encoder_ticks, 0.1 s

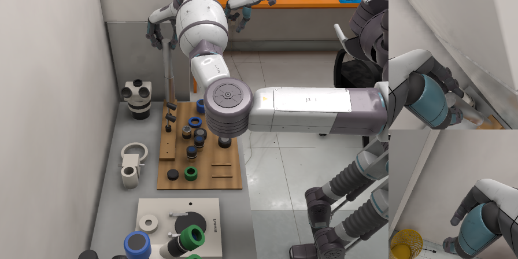R joints 125 121 -106 130 -118 48 -152, 443 -601 1053, 18 -3 -98, 97 -17 18, 15, tips 22 33 154, 23 83 155, 9 55 93. L joints 106 -1 -75 86 50 -90 65, 709 -304 1160, 0 0 -100, -97 26 0, 22, tips 21 -33 153, 35 -75 155, 9 -76 155. Torso joints 497. Base. Camera 618 868 1893, 0 -71 -70, -100 1 0
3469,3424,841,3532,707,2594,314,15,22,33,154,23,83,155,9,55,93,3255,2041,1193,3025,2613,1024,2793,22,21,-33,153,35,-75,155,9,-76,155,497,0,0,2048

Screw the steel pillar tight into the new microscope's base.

3468,3423,837,3533,702,2594,316,15,21,33,154,23,83,155,9,55,93,3282,2062,1228,3051,2646,987,2781,7,25,-63,144,31,-58,149,8,-64,149,499,0,0,2048
